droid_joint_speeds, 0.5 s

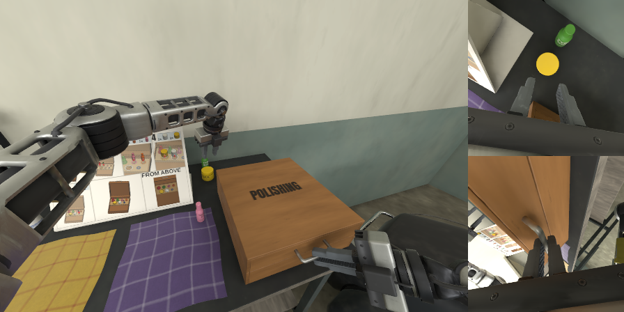R joints 63 76 -87 130 -67 24 64, 352 -112 87, 23 84 -50, -52 -32 -79, 8. L joints 99 26 -99 58 -100 87 84, 622 251 148, 21 26 -94, 78 -63 0, 34. Torso joints 352. Base. Head 15 30. Camera 127 23 450, 84 22 -50, 25 -97 0

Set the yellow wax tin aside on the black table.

[0.00, 0.00, 0.00, 0.00, 0.00, 0.00, 0.00, 1.00, -0.10, -0.03, -0.02, -0.11, -0.04, -0.11, -0.03, 0.69, 0.000, 0.000, 0.000, 0.000, 0.00, 0.00]
